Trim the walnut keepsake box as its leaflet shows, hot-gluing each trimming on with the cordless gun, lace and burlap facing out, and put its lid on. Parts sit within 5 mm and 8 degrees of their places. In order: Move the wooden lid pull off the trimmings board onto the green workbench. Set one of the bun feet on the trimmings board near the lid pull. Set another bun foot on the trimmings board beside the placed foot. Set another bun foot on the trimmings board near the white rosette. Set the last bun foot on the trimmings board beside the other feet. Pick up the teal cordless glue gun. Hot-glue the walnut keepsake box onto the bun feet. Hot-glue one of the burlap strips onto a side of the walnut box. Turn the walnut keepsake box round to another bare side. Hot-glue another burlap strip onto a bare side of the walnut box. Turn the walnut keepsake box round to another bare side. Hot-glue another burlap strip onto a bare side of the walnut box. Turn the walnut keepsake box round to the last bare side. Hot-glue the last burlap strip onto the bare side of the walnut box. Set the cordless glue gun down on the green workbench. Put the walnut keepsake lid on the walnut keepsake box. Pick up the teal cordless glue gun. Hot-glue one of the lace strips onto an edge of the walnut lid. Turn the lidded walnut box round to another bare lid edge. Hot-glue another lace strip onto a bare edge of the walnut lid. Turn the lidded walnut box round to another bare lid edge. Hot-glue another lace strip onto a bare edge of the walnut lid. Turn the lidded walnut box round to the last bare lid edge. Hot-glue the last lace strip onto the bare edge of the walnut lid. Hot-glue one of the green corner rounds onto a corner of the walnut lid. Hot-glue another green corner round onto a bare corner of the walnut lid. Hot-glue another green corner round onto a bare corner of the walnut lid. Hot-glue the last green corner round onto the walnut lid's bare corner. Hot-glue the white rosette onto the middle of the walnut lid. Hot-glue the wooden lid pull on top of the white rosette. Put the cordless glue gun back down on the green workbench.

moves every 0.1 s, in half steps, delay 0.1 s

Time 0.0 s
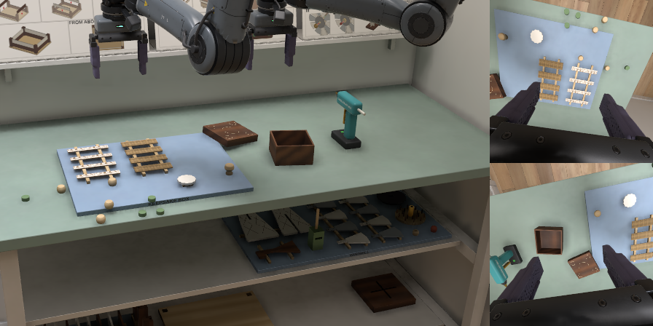C526 R518642673500600500406500466094e597599632 L433641647500600500406500466094e489602580

hold
B500505500
B499517500
B499528500
B499530500
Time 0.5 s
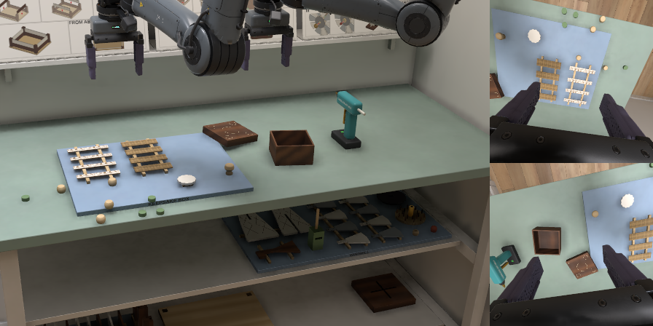C526 R512642671500600500406500466094e591599629 L427641645500600500406500466094e483602578

B499521500
hold
hold
hold
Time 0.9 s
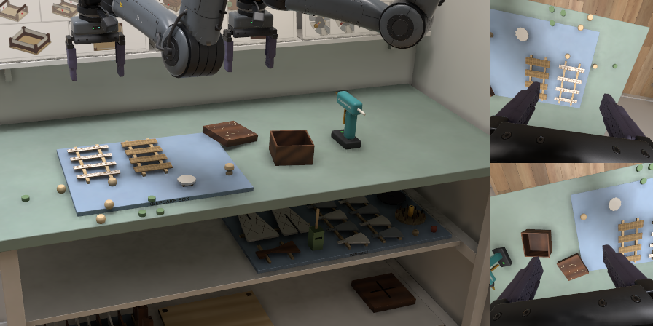C526 R507642669500600500406500466094e586599627 L422641643500600500406500466094e478602576

hold
hold
hold
hold
R500508500e500508500 L500508500e500508500
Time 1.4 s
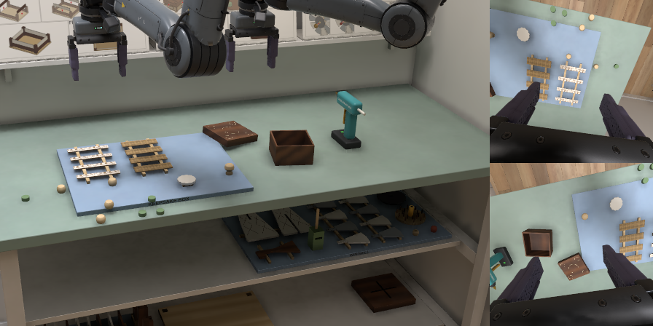C526 R507642669500600500406500466094e586599628 L422641643500600500406500466094e478602576

R500520500e500522500 L500520500e500522500
R500534500e500536500 L500534500e500536500
R500546500e500542500 L500546500e502542501
R500554500e501542498 L500554500e504542502
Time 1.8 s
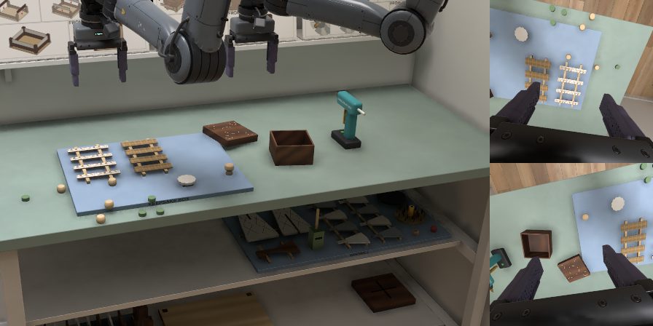C526 R507648669500600500406500466094e586606627 L422647643500600500406500466094e479608576

R500548500e501540498 L500548500e502540501
R500540500e500540500 L500540500e500540500
R500536500e502540501 L500536500e498540499
R500540500e500540500 L500540500e500540500
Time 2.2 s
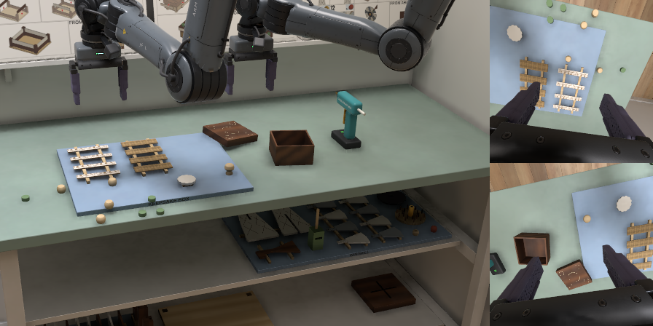C526 R507658669500600500406500466094e586615627 L422657643500600500406500466094e479617576

R500538500e500540500 L500540500e500540500
R500538500e500540500 L500540500e500540500
R500538500e500540500 L500538500e500540500
R500538500e500540500 L500536500e498540499
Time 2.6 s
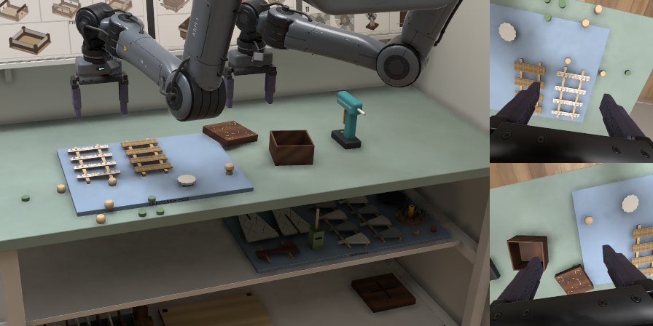C526 R507667669500600500406500466094e586623627 L422666643500600500406500466094e479626576

R500530500e499540502 L500528500e496540498
R500516500e499526502 L500514500e496526498
hold
hold
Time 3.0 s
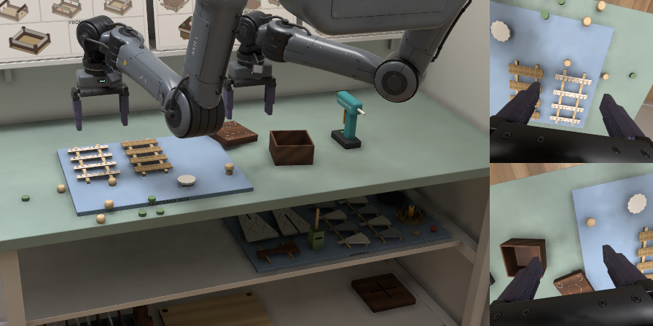C526 R507672669500600500406500466094e586629628 L422671643500600500406500466094e478632576

hold
hold
R502500501502500501476 L502504501500500500460
R507502505507496503500 L512512503502500505460
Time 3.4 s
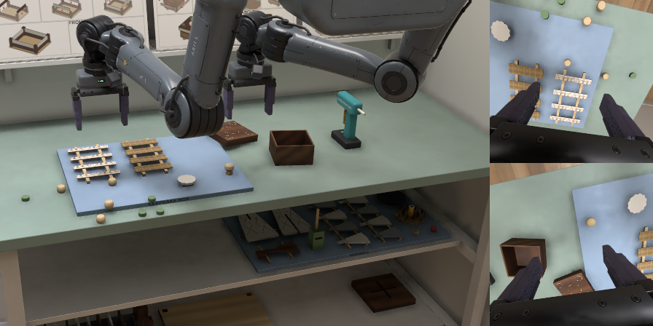C526 R507672669500600500406500466094e587629628 L422671643500600500406500466094e479632576

R516504509517492505500 L527522507506500511460
R534506518530486510500 L551540513510500517500
R548508526541478515500 L572552519512500522467
R559506531548470516500 L590556522509502521500
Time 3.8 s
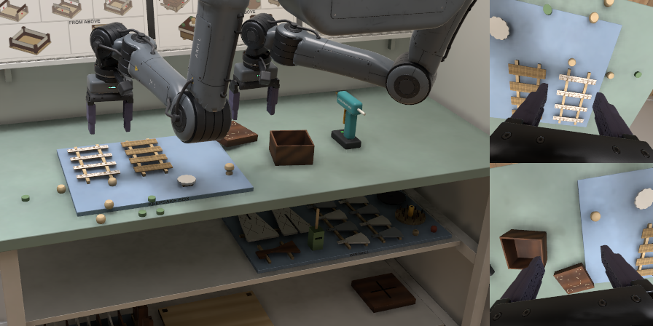C526 R512673672493598518409501458074e603631632 L430677645490599505406492466057e485633567

R562504532547464517500 L598548524505502513500
R570502536542460518500 L605536524501502503500
R579500535539456516500 L614528522497504492500
R588498534532450516500 L618518519494504484500
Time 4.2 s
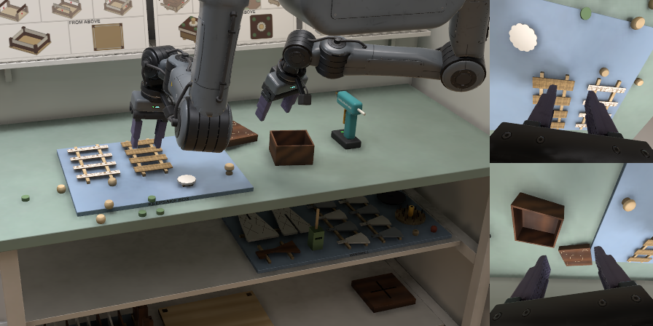C526 R526673679472585545424509436070e636620650 L452687650483598508407486467046e483632561

R594494535524446514500 L620512520490502478500
R598492530517442516500e636396511 L620512518490500478500
R597484532510442517500 L618514519491498481500
R599480528504440517500 L607518519495496487500
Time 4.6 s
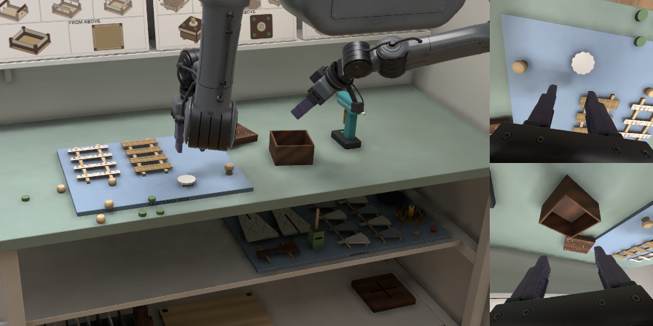C526 R547672686444572541455514412070e665598654 L479690654497600501405497468046e489633567

R599474528497440518500 L590522518500496496500
R600468526492440520500 L558518511
R598460526489442521500 L530512506502498501500
R596454525487444521500 L510506502
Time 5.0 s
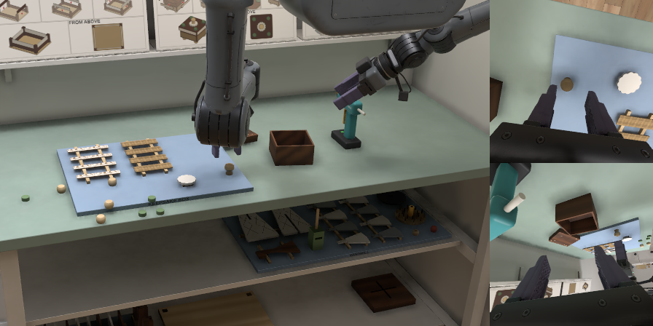C526 R569665692423563508497508400070e678577655 L496694658500600500406500466046e492633570

R590452522485446520500
R570456520488458519500
R546466515490472513500
R521484507495486507500
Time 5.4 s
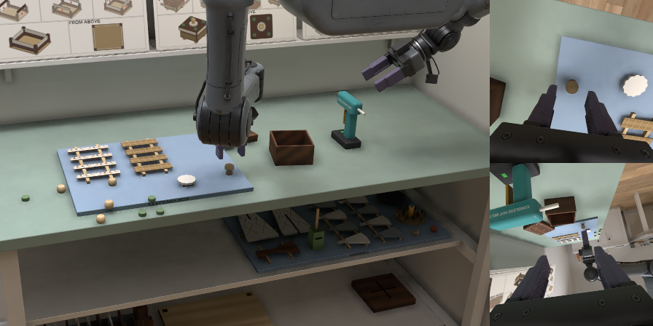C526 R587655696418551474530501405070e676573660 L496695658500600500406500466046e493633570

hold
hold
L500500500
R499500502
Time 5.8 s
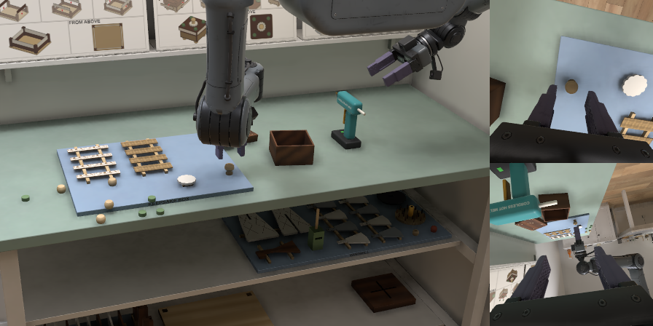C526 R588654696418549471534500406070e676573660 L496695658500600500406500466046e493633570

R499500502
R499500502
R499500502
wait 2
L500508500
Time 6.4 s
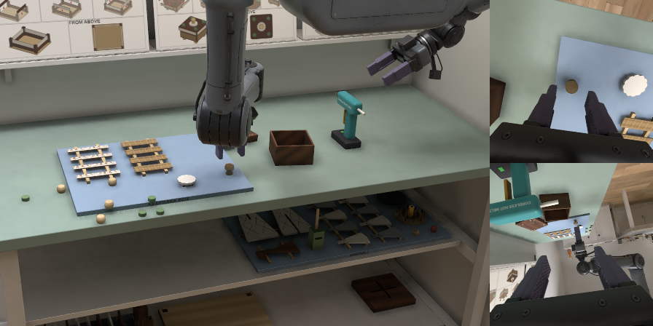C526 R588654697418549471534500406070e676573661 L496695658500600500406500466046e493633570

L500518500
L501530498
L501538498
L500536500
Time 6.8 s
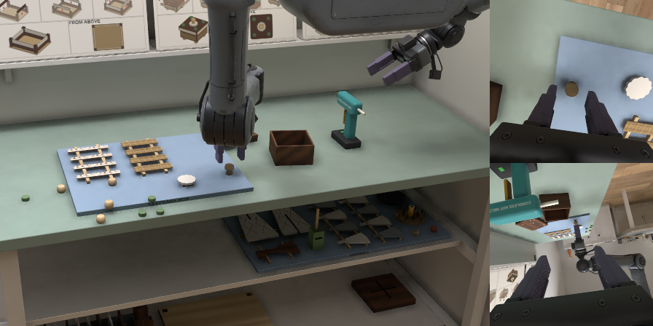C526 R588654697418549471534500406070e676573661 L496700658500600500406500466046e497633570

L500526500
L500514500
L500506500
hold
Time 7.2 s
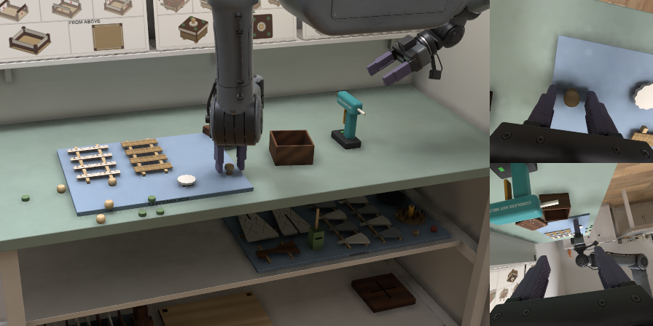C526 R588654697418549471534500406070e676573661 L496704658500600500406500466046e499633571

hold
L500500500499500502460
L500500500499500502460
L498500499500500500460
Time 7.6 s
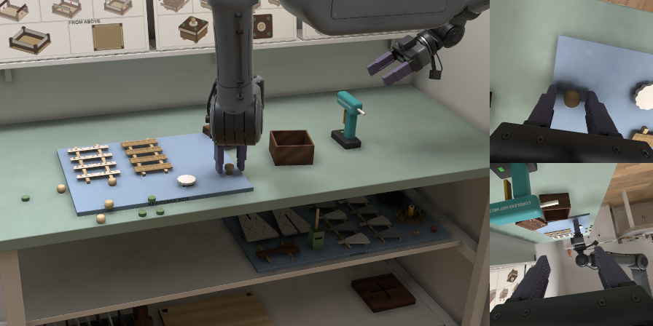C526 R588654697418549471534500406070e676573661 L496705658499600500406499466046e498633571

hold
hold
L502500501500500500463
hold
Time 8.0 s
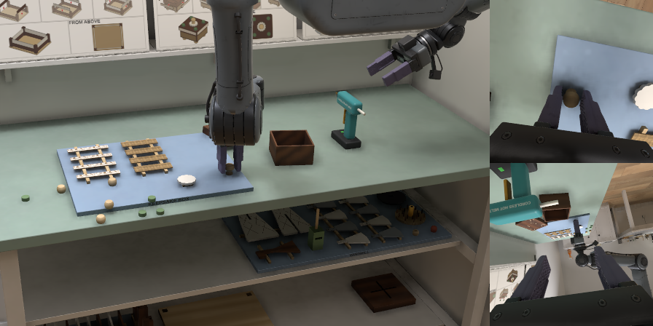C526 R588654697418549471534500406070e676573661 L496705658500600500406500466023e498633571

hold
hold
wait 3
L500490500
L503482503
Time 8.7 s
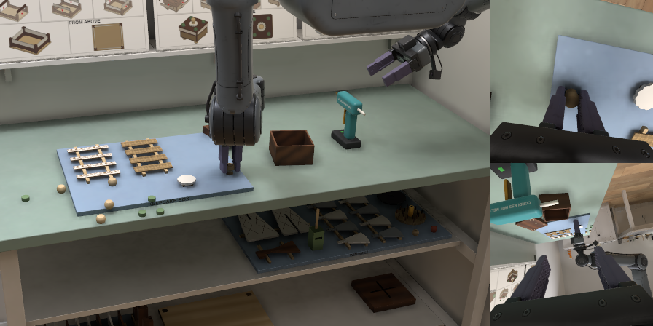C526 R588654697418549471534500406070e676573661 L497704658500600500406500466022e498633571

L520478515
L540482528
L561496541
L568512544
